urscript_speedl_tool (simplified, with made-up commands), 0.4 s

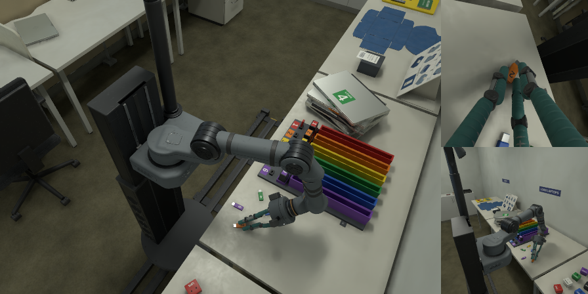R 96 1170 515, -80 60 -2, -60 -80 -1, 21. Base. Camera 1192, 0 79 61, 100 0 0

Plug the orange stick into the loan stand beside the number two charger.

speedl(in_tool([-0.059, 0.041, -0.073, 0.21, -0.01, 0.09]), a=5)
rq_move(255)
set_base([0.000, 0.000, 0.000])
